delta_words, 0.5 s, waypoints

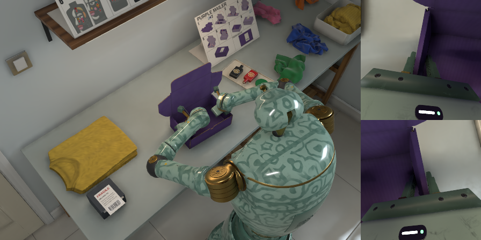R 206 1398 1113, -2 88 48, 79 -28 55, 29. L -7 1395 962, -45 87 20, 79 28 55, 27. Base. Camera 1422, 0 80 60, 100 0 0

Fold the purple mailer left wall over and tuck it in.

R down 1 away 1 tipaway 1 close 2 L down 6 away 1 tipaway 4 tipright 7 close 3 B500500500
